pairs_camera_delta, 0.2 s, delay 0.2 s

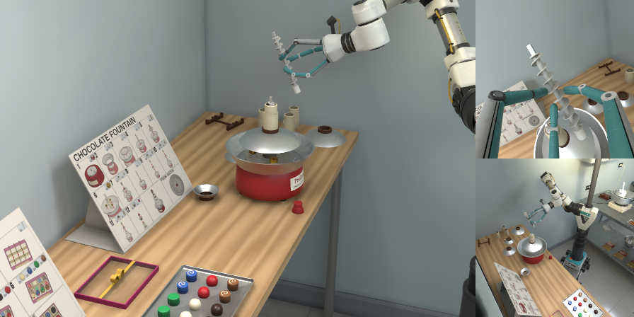R 145 -289 2273, -81 19 56, 55 57 61, 30, tips 0 -21 198, 21 12 200, -17 8 198. Base. Camera 1078, 0 -91 -42

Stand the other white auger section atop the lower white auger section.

position x=-34 y=-8 z=-59 rotation rx=+7.6 ry=-11.5 rz=+15.2 grip=-15 thumb thumb_x=+0 thumb_y=+4 thumb_z=-1 index index_x=-11 index_y=-7 index_z=-3 middle middle_x=+7 middle_y=+1 middle_z=-2 | base forward=+0 left=+0 turn_left=+0.0
